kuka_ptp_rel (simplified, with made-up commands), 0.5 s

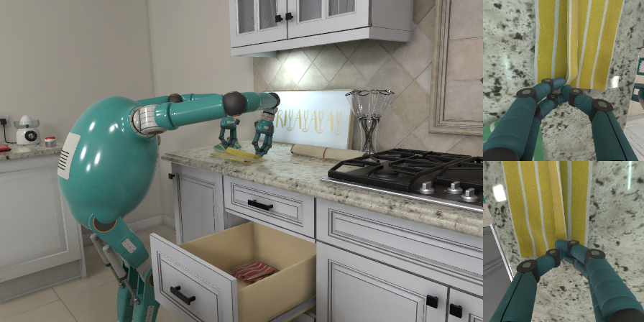R joints 104 77 -78 80 -68 97 -149, 515 -335 950, -23 12 -97, 97 -4 -23, 0, tips 0 -2 144, 12 -5 144, -12 5 147. L joints 118 25 -79 58 -66 90 -122, 523 -73 951, -22 -15 -96, -98 3 21, 0, tips 0 4 144, 12 -5 147, -12 3 143. Torso joints 421. Base. Camera -569 -1666 1242, 58 79 -19, 80 -60 -3

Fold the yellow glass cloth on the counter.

R: PTP_REL {A1 -0.58, A2 -0.91, A3 -0.14, A4 -1.49, A5 0.06, A6 0.05, A7 -0.81}
R: GRIP(0.1)
L: PTP_REL {A1 -0.52, A2 -0.61, A3 -0.02, A4 -1.55, A5 0.02, A6 0.10, A7 -1.11}
L: GRIP(0.5)
